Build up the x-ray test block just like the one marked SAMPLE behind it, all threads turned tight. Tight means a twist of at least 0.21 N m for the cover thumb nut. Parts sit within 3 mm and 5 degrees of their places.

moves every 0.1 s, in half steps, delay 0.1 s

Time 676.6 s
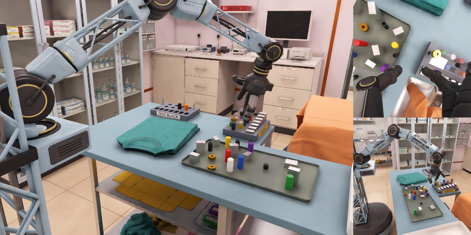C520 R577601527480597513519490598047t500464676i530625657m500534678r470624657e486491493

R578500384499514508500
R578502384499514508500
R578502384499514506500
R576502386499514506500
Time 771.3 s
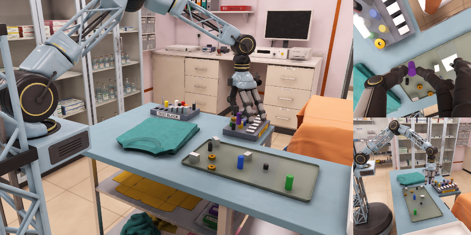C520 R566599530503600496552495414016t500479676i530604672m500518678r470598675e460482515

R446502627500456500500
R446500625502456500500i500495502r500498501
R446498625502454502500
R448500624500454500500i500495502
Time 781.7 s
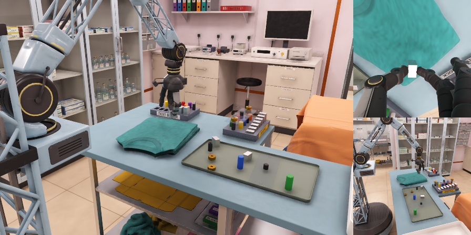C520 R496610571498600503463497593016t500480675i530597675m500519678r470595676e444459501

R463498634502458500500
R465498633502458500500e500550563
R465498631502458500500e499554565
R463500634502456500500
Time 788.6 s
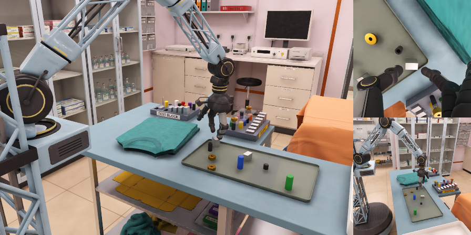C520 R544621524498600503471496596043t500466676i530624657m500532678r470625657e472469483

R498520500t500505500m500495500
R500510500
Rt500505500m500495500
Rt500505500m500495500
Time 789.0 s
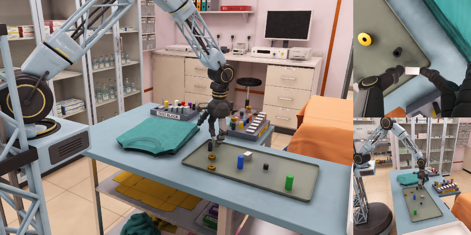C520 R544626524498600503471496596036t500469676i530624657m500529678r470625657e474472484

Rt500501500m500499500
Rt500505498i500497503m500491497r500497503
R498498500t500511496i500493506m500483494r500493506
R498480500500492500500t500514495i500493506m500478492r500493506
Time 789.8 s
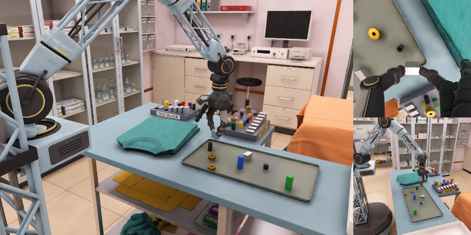C520 R543615526498600503455496589030t500472675i530613666m500526677r470614666e472467481

R455410581498432500500i500492505m500479493r500492505e460470501
R442446605498430500500i500494504r500492505
R436476618500430500500i500493504r500492505
R431496623500432500500
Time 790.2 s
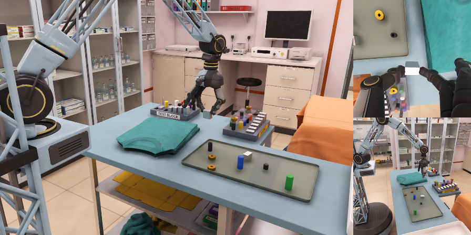C520 R534599542497600501419497558030t500472675i530605672m500526677r470604672e463461480

R432502625500432500500i500498501
R431500623500432502500i500498501
R431500623500432502500
R433498623500432500500
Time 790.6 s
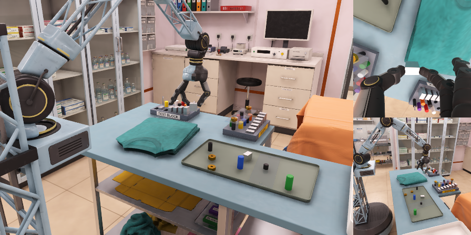C520 R520599567496600499401496513030t500472675i530600674m500526678r470600675e463465489

R432500625502432500500
R431498623502432500500
R433500621502432500500
R433500623502432500500
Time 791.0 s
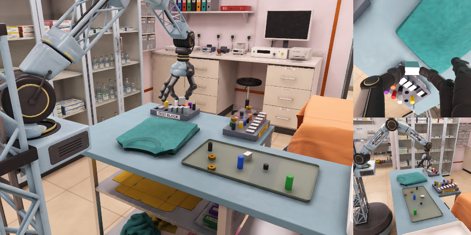C520 R506599592497600498406496465030t500472675i530600675m500526678r470600675e463472500

R431500623502432500500
R433506623502432500500
R435516620502432500500
R450542591502446500500i500498500
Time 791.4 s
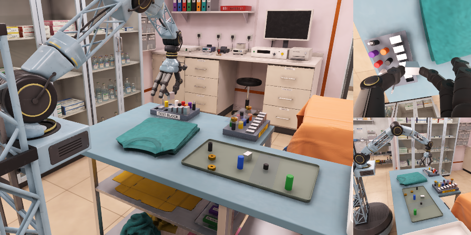C520 R493600617497600496433496426030t500472675i530600675m500526678r470600675e463483515

R470570552502466500500
R489578518502484500500i500498501
R499564504i500497501
R500538500
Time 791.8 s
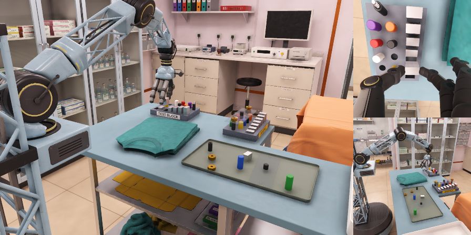C520 R487613627498600496452496412030t500472675i530597675m500526678r470600675e463496525

hold
R502500498500500500500
hold
hold
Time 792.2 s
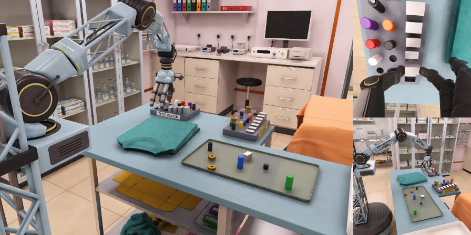C520 R487616627498600496452496412030t500472675i530594676m500526678r470600675e463498526

R500508500
R500516502498502498500
R500520502
R500520502
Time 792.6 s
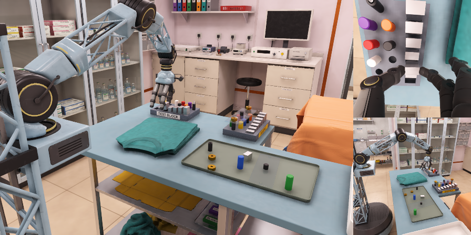C520 R487618627499600495451495413030t500472675i530594676m500526678r470600675e463499527

R502524500
R502530500
R500522500
R500508498
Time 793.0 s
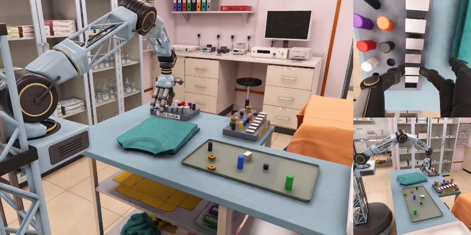C520 R487624627499600495451495413030t500472675i530594676m500526678r470600675e464502529

hold
R500500500
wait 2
Rt500510497m500484495
Rt500503499m500494499
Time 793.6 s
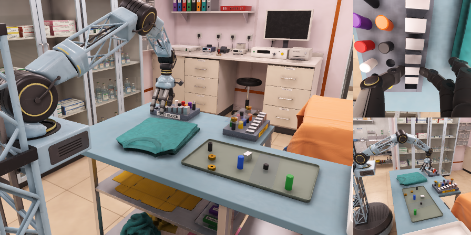C520 R487624627499600495451495413030t500472675i530594676m500526678r470600675e464503529

Rt500499500m500501500
hold
Rt500499500
Rm500501500
Rt500497500m500503500
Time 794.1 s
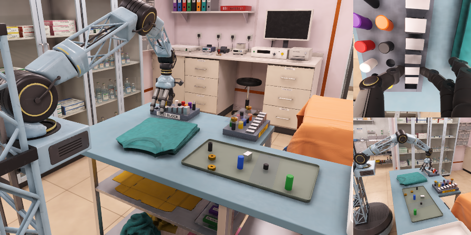C520 R487624627499600495451495413034t500470676i530594676m500528678r470600675e464503529

Rt500497500
hold
Rt500498500i500514493r500512493
R500496498t500502500i500530481m500498500r500525482
R502472498500502500500t500505500m500495500
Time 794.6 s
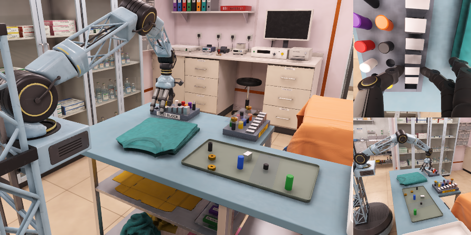C520 R487624627499600495451495413040t500467676i530597675m500531678r470602674e464503529

R504446489500506500500
R520430460500518500500t500502499i500505496m500496499r500504496e494440464
R536434423500528500500t500507498i500497503m500490497r500497503
R551454392500532500500t500501500i500501499m500498500r500501499
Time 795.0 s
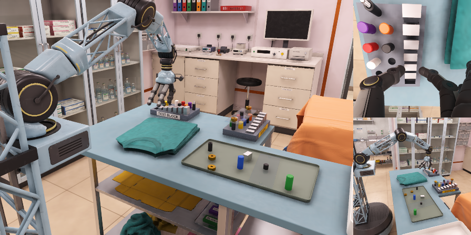C520 R489616624499600495447495416031t500471676i530624658m500526678r470624658e463496525

R559478377500534500500t500504500i500497502m500494499r500497502
R562496372498534502500t500498501i500503497m500504502r500502498
R562500374498534502500m500504501
R562500372498534500500i500503498
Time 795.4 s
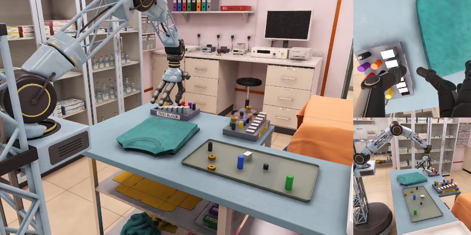C520 R500610601498600496428496430023t500474675i530622659m500521677r470622659e466481509

R562500372498534500500
R562500374500534500500
R562500374500534500500
R562500372498534500500
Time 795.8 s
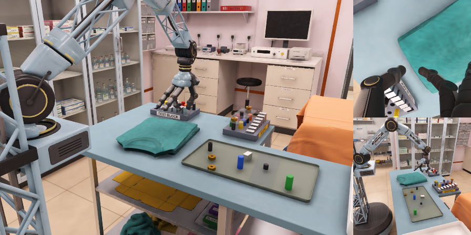C520 R512610575497600497414496450029t500473675i530625657m500525678r470624657e469472494

R560500372498534502500
R562500374500534502500
R562500372500534500500
R560498374500534500500
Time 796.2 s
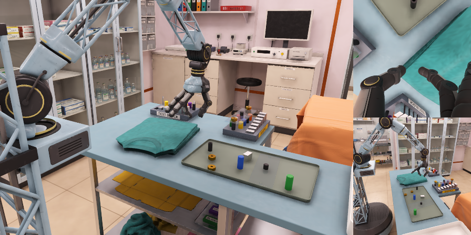C520 R525610549496600498404496472029t500473675i530625657m500525678r470624657e471467480

R560500374500534500500
R562502372500534500500e508488450
R562500374500532500500
R560500374498532500500
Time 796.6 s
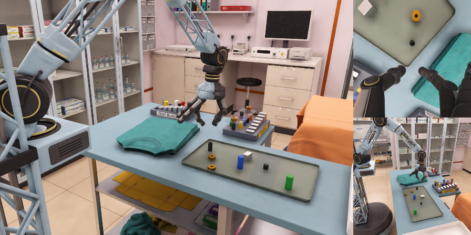C520 R537610524496600500400496496029t500473675i530625657m500525678r470624657e472463468

R562500372498534500500
R562500372500534500500
R560500374500534500500
R554508388500532500500
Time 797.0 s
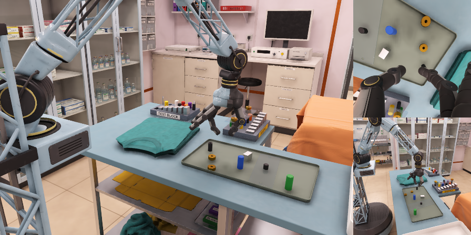C520 R551610495496600501403496522029t500473675i530625657m500525678r470624657e476463454

R547516405500526500500
R532524434500520498500
R519528458500514498500
R508520485
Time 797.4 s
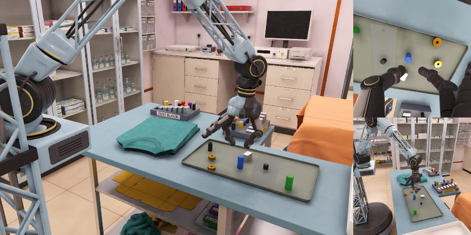C520 R559612478496600502407495537029t500473675i530625657m500525678r470624657e479465449

R503508495
hold
hold
hold
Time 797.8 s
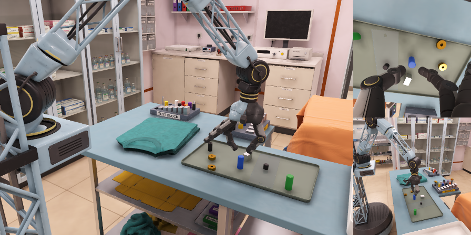C520 R560615476496600502409496540029t500473675i530625657m500525678r470624657e481467449

R498520500498502502500
R498538500498504502500
R500546500
R500536500t500501500m500499500
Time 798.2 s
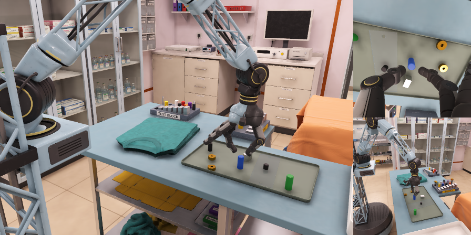C520 R560619476495600501409495541029t500473675i530625657m500525678r470624657e483469449

R498522500t500504500m500496500
hold
Rt500504500m500496500
Rt500504500m500496500
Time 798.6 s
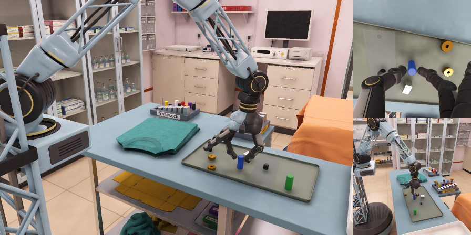C520 R560624476495600501409495542024t500475675i530625657m500523678r470624657e485471450

R500500500t500504500m500496500
Rt500504500m500495500
Rt500503499i500499501m500493498r500498501
R498486500t500508497i500495504m500485494r500493506
R498460502500498500500t500513494i500491507m500478490r500492506
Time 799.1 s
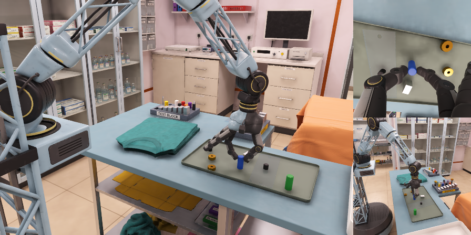C520 R560624476495600501409495542018t500478676i530624657m500519678r470623658e485471450

R493426517500492500500m500480491r500492506
R483402541500488500500t500514495i500492506m500479491r500492506
R470410574500486500500i500492505r500492505
R459442604500484500500i500492505r500492505
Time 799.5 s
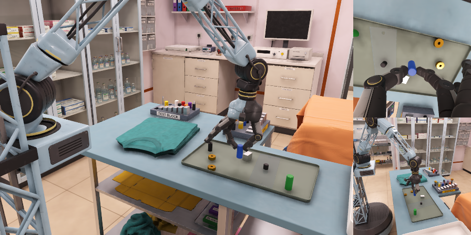C520 R558611480495600501407495538016t500479675i530615664m500518677r470614665e479465450

R452476624500484502500i500492505r500492505e473488557
R449492632500484502500i500492505r500493504e482496564
R447498632500486500500i500492505r500493504e486502561
R447500632500484500500i500492504r500493504e489504559
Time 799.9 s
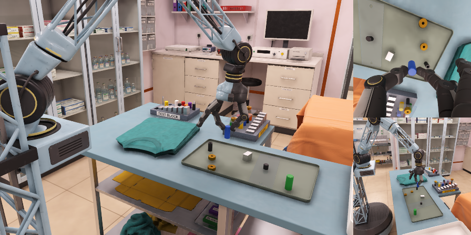C520 R549603503495600501404495527016t500479675i530605671m500519677r470605671e472461460

R449502632500484500500i500492504r500494503
R449498632502484500500r500494503
R447498632502486500500
R447500631502486500500
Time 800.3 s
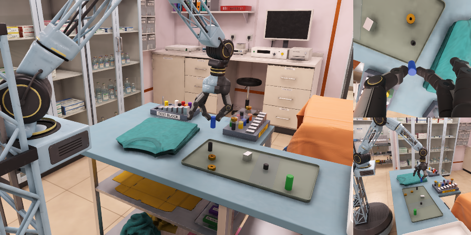C520 R539603530495600500401496517016t500479675i530596676m500519677r470597675e470462472

R447500632500484500500
R449500632500484500500
R449498632502484500500
R449500632502484500500
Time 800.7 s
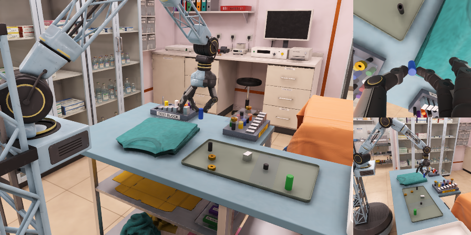C520 R528603556495600499400495506016t500479675i530595676m500519677r470595676e468467485

R447500631502484500500
R447500632502484500500
R449500632502484500500
R449498632502486500500
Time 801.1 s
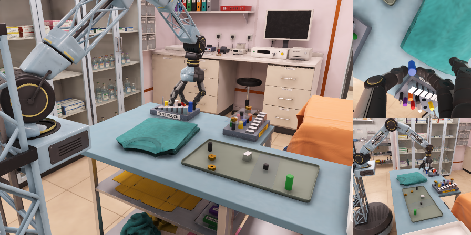C520 R518603583495600499400495495016t500479675i530595676m500519677r470595676e467474499

R449500632502486500500
R447500631502484500500
R449502630502484500500
R449502632502484500500
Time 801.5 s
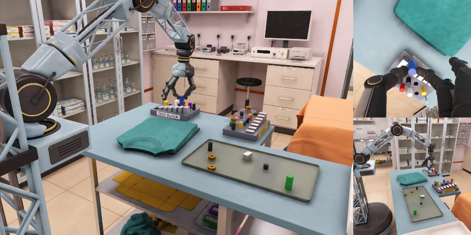C520 R507603610495600499401495484016t500479675i530595676m500519677r470595676e464485515

R453514619502486498500
R462534600502488498500
R474548565502492500500
R491552530502496500500
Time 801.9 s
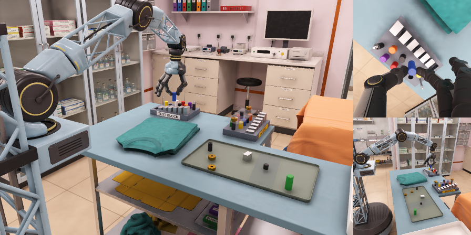C520 R498606634496600498403496474016t500479675i530595676m500519677r470595676e460502532

R499540504
R502518498
hold
hold
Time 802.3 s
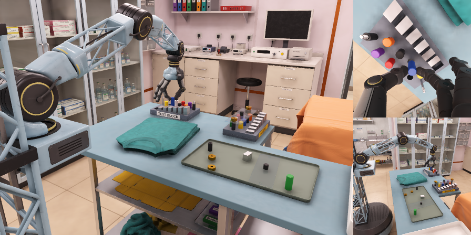C520 R496615638496600499404496473016t500479675i530595676m500519677r470595676e459509535

hold
R500506498
R502512498498500500500
R502518500
